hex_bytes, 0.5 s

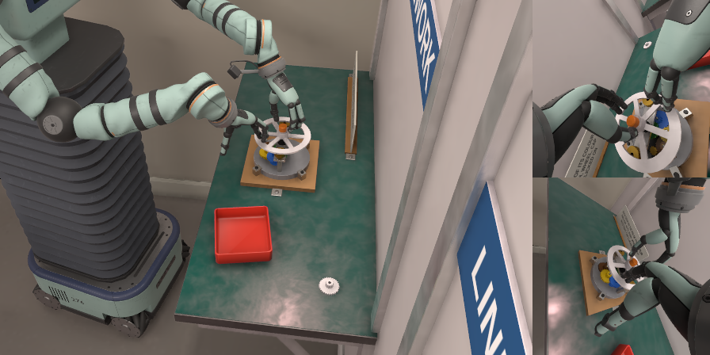R -48 811 939, 0 100 -1, 84 1 54, 81, tips 13 -10 103, 18 89 104, 3 90 105. L 48 794 998, 0 100 0, -74 0 67, 35, tips 13 -15 104, 20 -63 105, 5 -63 105. Base. Camera 928, 0 70 72, 100 -1 0

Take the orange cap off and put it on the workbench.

80780C7F98008008000008008008008008008008008008007F880480E8097ED7FE908800800800800800800800800800800800800
